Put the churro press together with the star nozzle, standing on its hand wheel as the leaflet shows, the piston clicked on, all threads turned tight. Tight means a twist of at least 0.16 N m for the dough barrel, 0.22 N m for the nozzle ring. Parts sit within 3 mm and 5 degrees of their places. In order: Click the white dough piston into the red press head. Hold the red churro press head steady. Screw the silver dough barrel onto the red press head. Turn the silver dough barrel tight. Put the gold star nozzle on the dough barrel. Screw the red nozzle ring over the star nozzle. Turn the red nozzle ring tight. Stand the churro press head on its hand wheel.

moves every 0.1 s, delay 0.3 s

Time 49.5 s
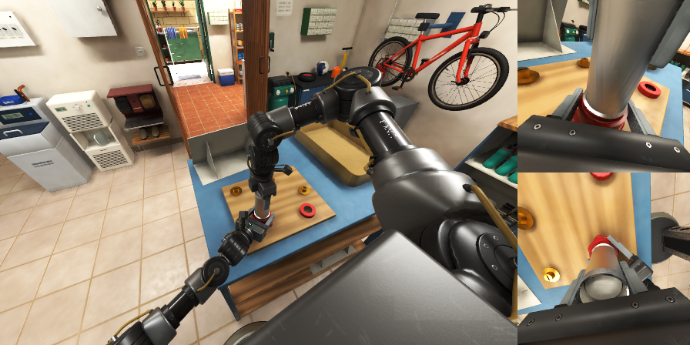C543 R501636353500600500533500406058e556542361 L504658358548526584587500451073e429637250

R500500500500518500500
hold
hold
hold
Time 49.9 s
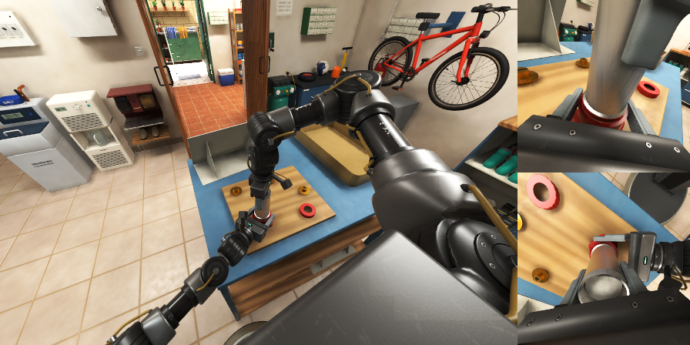C543 R501636353500600500464500407057e556544361 L504658357549525583586500449073e428637250

R500500501500501500527
hold
hold
hold
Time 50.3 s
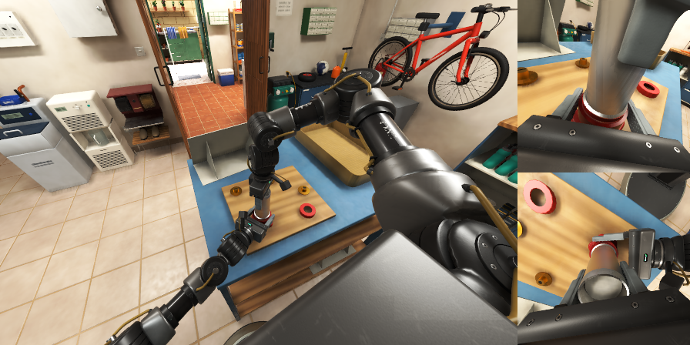C543 R501636353500600500460500408058e556543361 L504658357549525583586500449073e429637251

hold
hold
R500490499
R500474499e500474495
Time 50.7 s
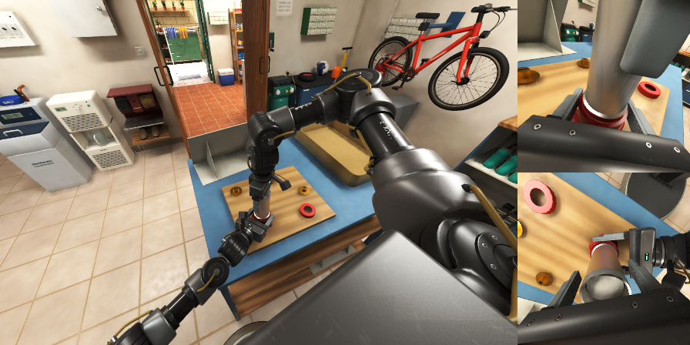C543 R501636353500600500460500408085e556543361 L503658357548525584587500451073e429638250

R503459502e505463492
R508452506500498499500e511456489
R519461513501490499500e521464488
R531479524504477499500e529477489
R541498531505466499500
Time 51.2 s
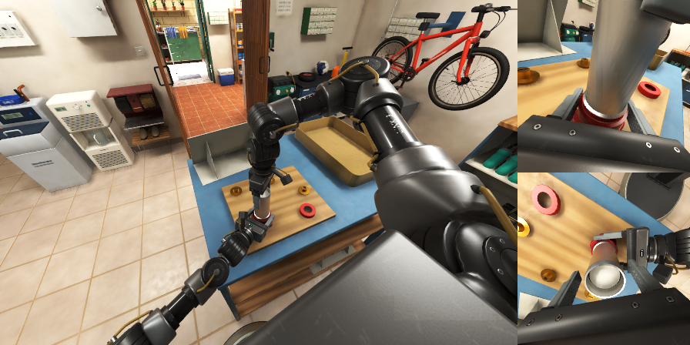C543 R501628353500600500460500408085e557535359 L503658357548525584587500451073e429638250

R544508535506462498500
R545512535506461497500
R544512535506461496500
R544512534506461495500
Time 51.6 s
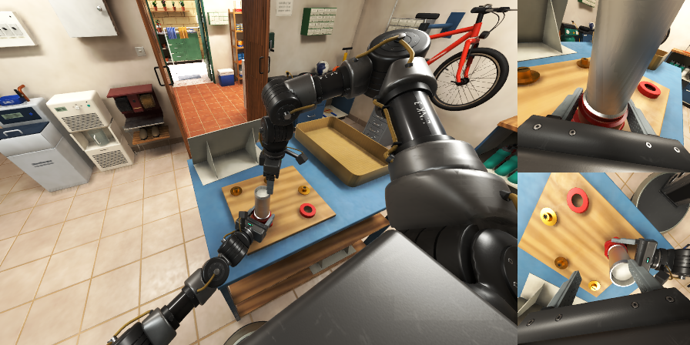C543 R512618361500600504485504401085e568526356 L504658357548525584587500451073e429637250

R543512534506461495500
R543515533507462494500
R541520533507462493500e530523492
R538528529507462492500e528531493
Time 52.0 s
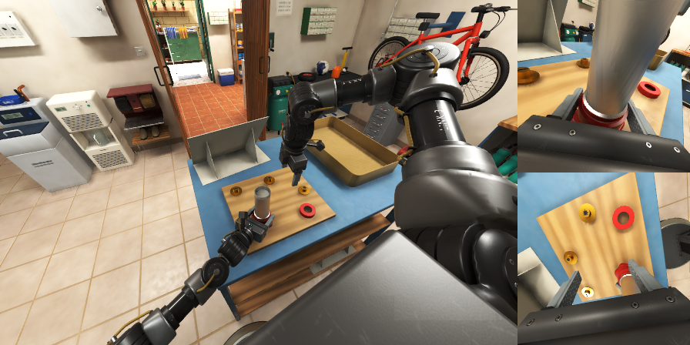C543 R529622375500599512537511408085e583531353 L503658357548525584587500451073e429638250

R532536526506462492500e524536494
R525542520506463491500e516533496
R517547514506463490500e510534498
R509545508506467491500e504528500
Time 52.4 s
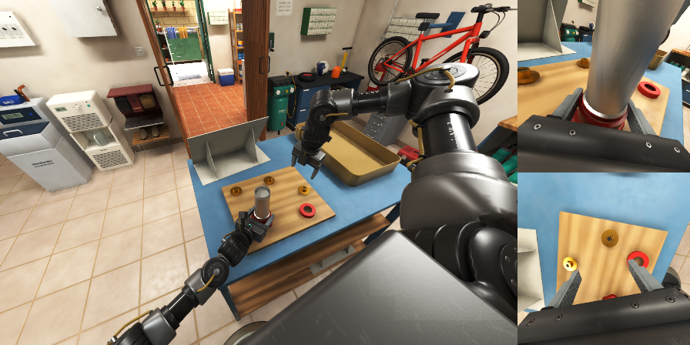C543 R545630388500598520579512440085e595540350 L503658357548525584587500451073e429638250

R503537503505475493500
R500524501504483496500
R498511500502492498500
hold
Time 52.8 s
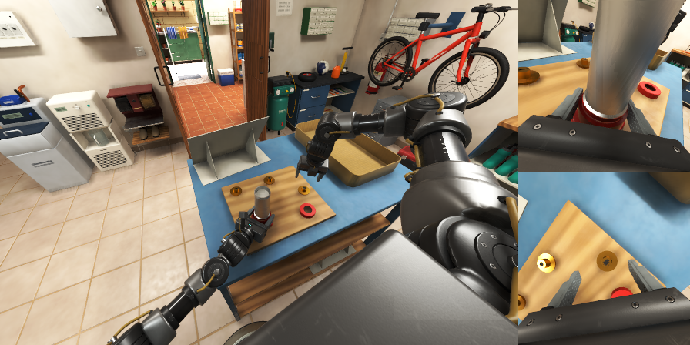C543 R553648394501596527599504484085e599552349 L503658357548525584587500451073e429638250

hold
hold
R499512500500500500463
R499523500
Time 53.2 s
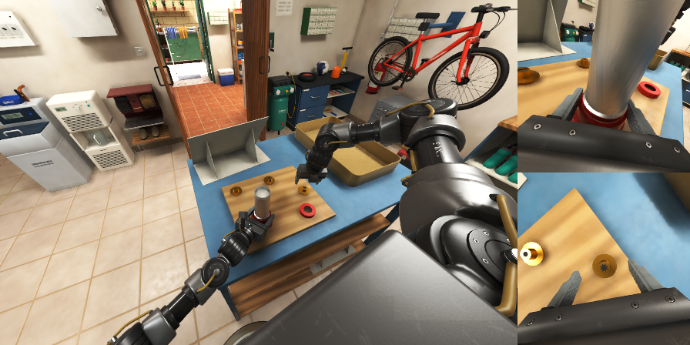C543 R553654395501595530600500499085e599555350 L503658357548525584587500451073e429638250

R499526499
R499520500
R500514500
R500511499
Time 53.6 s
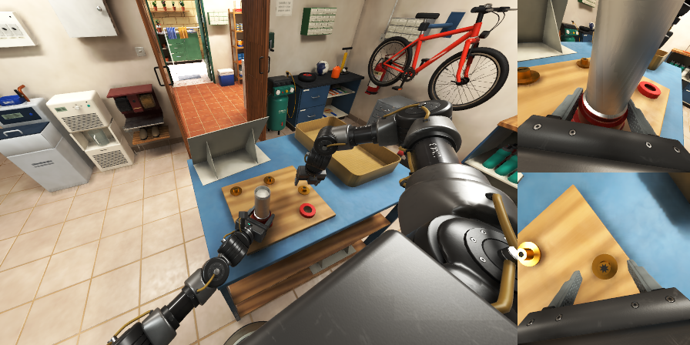C543 R553658395501595530600500499075e598557350 L503658357548525584587500451073e429638250

R500506499
hold
hold
hold
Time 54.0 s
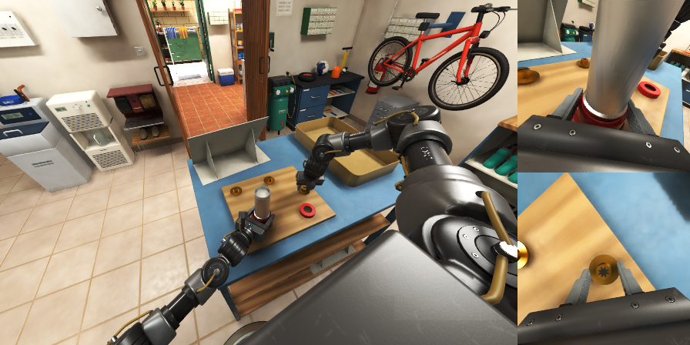C543 R553665395501595530600500499048e596561351 L503658357548525584587500451073e429638250

hold
R500500500500500500460
R500500500500500500460
R500500500500500500460
R500499500500500500460
hold
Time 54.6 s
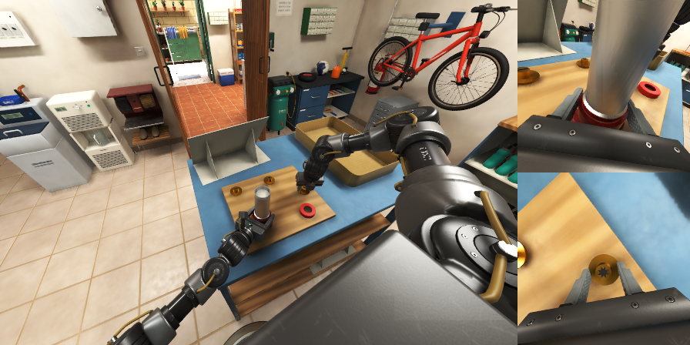C543 R552666394501595530600500499048e596561351 L503658357548525584587500451073e429637250

hold
R499497499
R498483498
R495467495e507482497 Le500500499
R490455490500499500500e508476496 Le501500500
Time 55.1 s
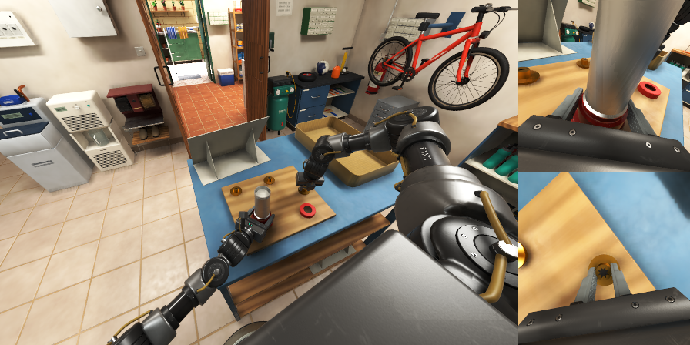C543 R553666395501595530600500499026e596561351 L503658357548525584587500451073e429637250

R485452483500497500500e505476497
R478454478499490500500
R475458475498483499500
R471463471498478499500
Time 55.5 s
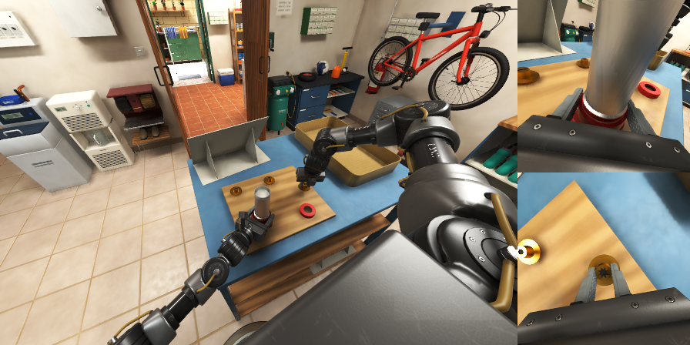C543 R551656393500595530600500500026e598556350 L503658357548525584587500451073e429638250

R468464468498477500500
R467467467498477500500
R467468466499477500500e489482503
R467470466500477500500e486481504
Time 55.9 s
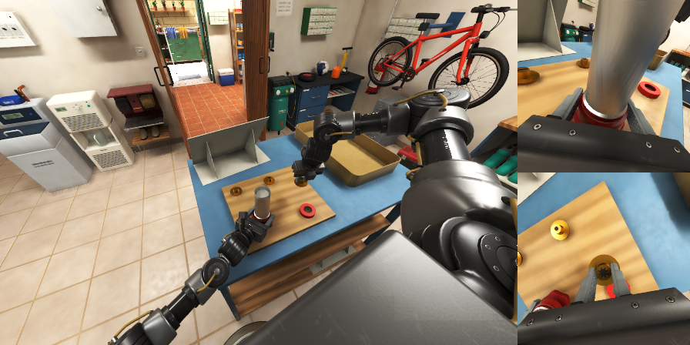C543 R542639383495596528598500519026e599548349 L503658357548525584587500451073e429638250

R466470466500477501500e485478503
R467470466500477501500
R468471467501478501500
R474476472501482501500
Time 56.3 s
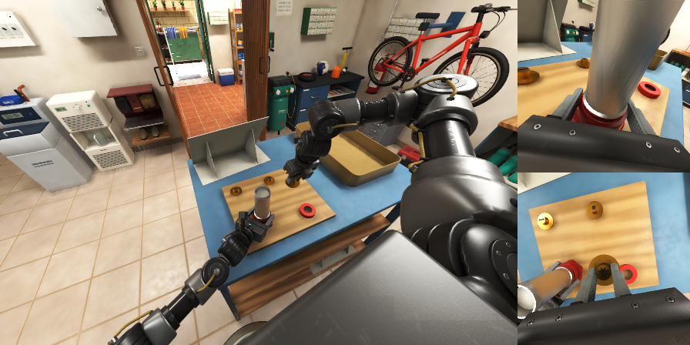C543 R529627371487596525588500547026e596542350 L503658357548525584587500451073e429638250

R480482479501486501500
R489490489
R496496496500497500500
hold
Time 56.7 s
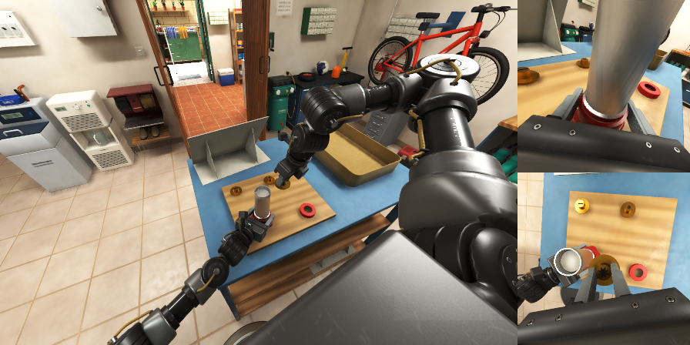C543 R517615358479595521571500570026e590533351 L503657357548525584587500451073e429638250

hold
R500499499
R492499497
R478499495
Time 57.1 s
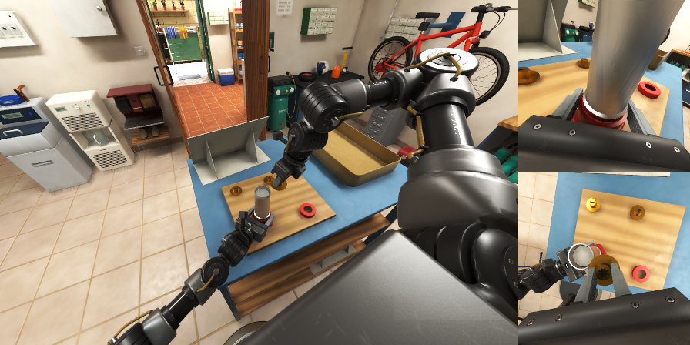C543 R514613356477595520566500575026e588532351 L503657357548525584587500451073e429638250

R467500494
R464502493
R472506494
R486509497
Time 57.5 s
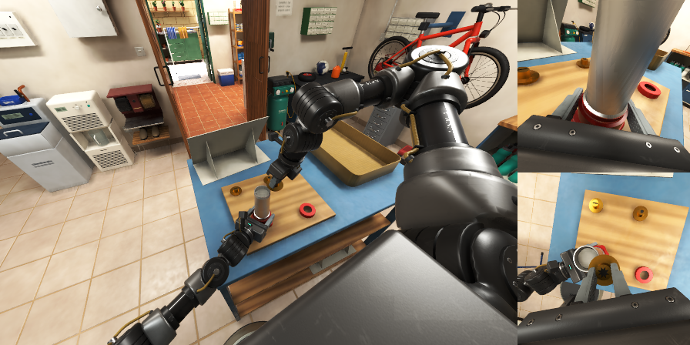C543 R509613355477595520566500575026e583531353 L503657357548525584587500451073e429638250

R497509499e495504503
R501508499e500503502
R501506499e499502501
R500506499
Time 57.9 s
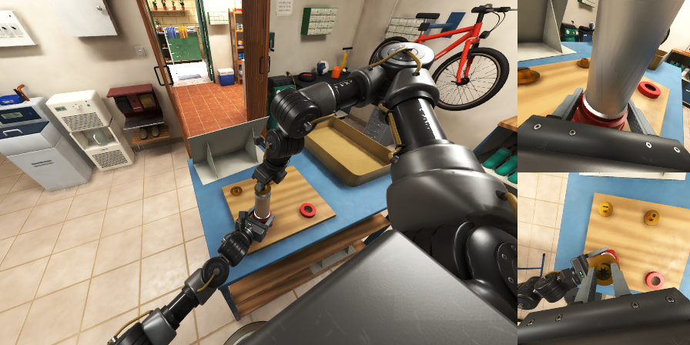C543 R501616353478595520566500575026e571530357 L504657357548525584587500451073e430638250

R500504500
R500502500
hold
hold
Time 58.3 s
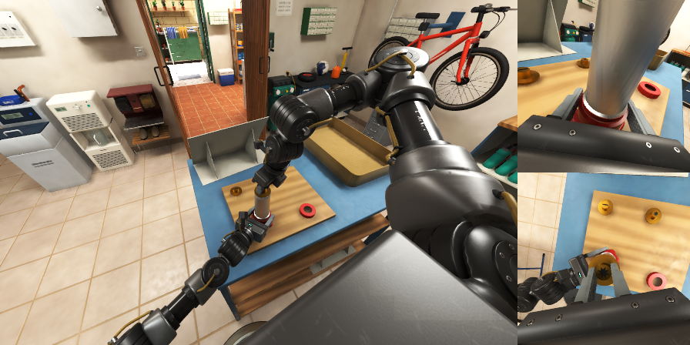C543 R501619353477595520566500575026e570532357 L503658357548525584587500451073e429638250

R500501500500500500540
R500501500500500500540
R500500500500500500540
R500500500500500500540
R500500500500500500540
R500500499500500500536
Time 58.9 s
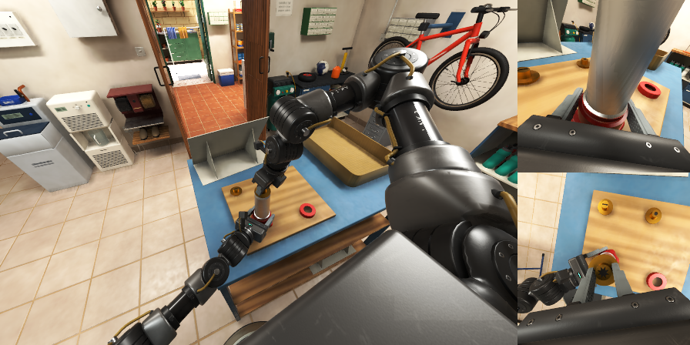C543 R501620353477595520566500575038e570533357 L503658357548525584587500451073e429638250

hold
hold
hold
hold
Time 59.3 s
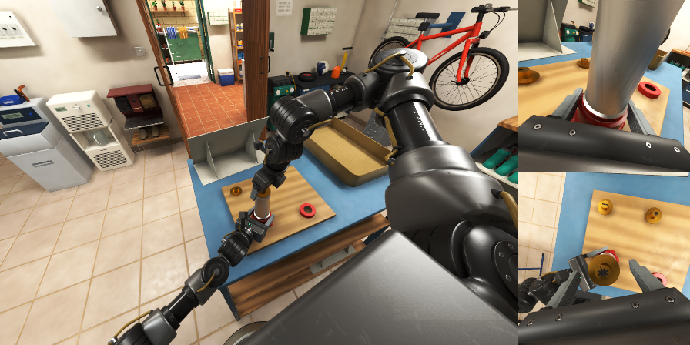C543 R501620353477595520566500575094e570533357 L503658357548525584587500451073e429638250

R502490500
R507474502
R520469505500498499500
R537479508499495497500
R550498510498491495500e550507484
R554514512498489493500e548515485
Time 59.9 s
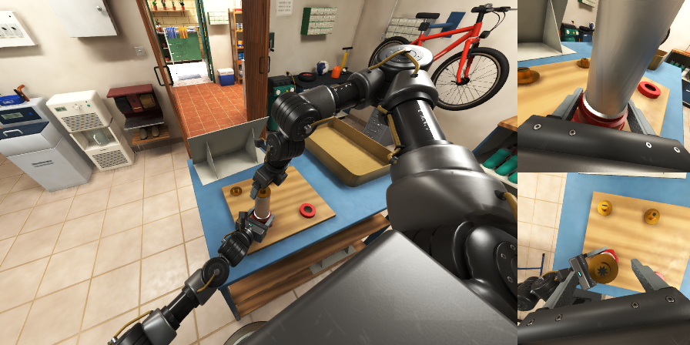C543 R502616353478595520566500575095e572530356 L504658357548525584587500451073e430638250

R552524512497488492500
R551528511497487492500
R549531510497487493500
R548535509497487493500
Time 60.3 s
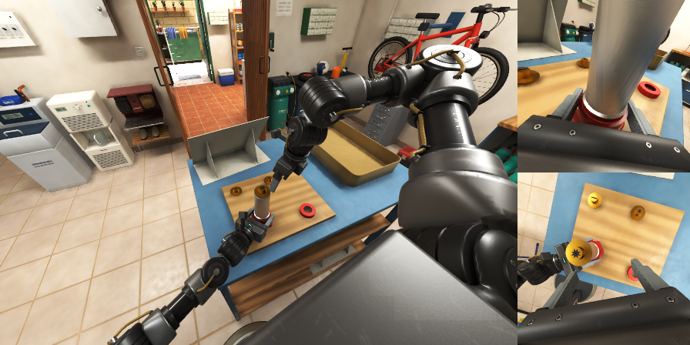C543 R518613357481597516558498581095e590531350 L503658357548525584587500451073e429638250

R542541508497487493500
R535545507497487493500e511519496
R527550505497487493500e501517502
R518552504497488494500
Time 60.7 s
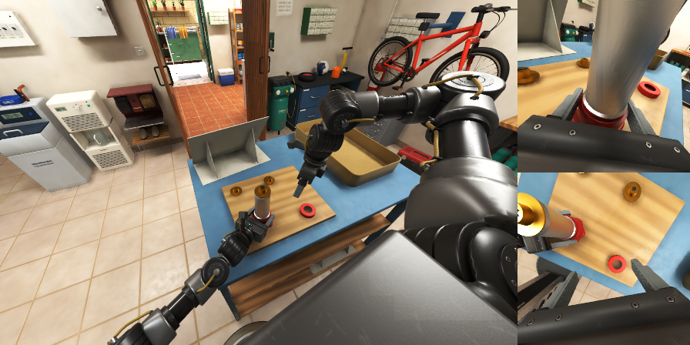C543 R538625361488599509543497590095e604541345 L503658357548525584587500451073e429638250

R511548501497489495500e488521510
R506539500497491496500e489521509
R502525499498494498500
hold
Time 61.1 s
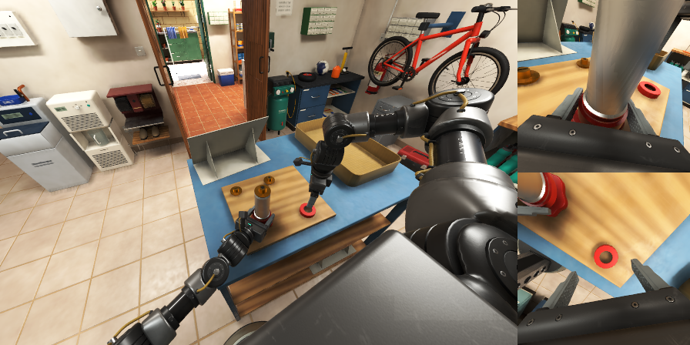C543 R549644364496600503526498597095e605549346 L503657357548525584587500451073e429638250

R499502500
hold
hold
R500513501500500500490
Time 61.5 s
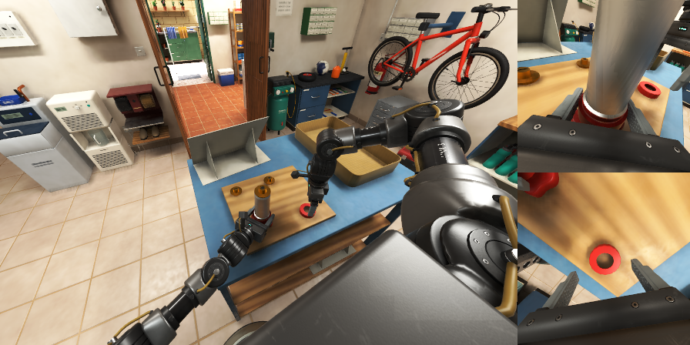C543 R551655364500600499517501599095e601555348 L503658357548525584587500451073e429638250

R500526502
R501529501
R500522501
R500515500
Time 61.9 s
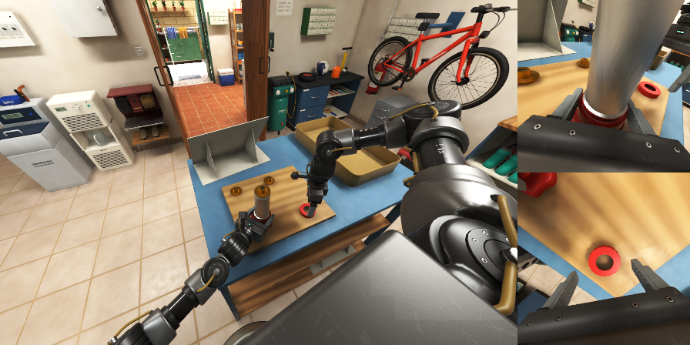C543 R551658364500600500517500599095e601556348 L503658357548525584587500451073e429638250

R500512500
R500507499
hold
hold
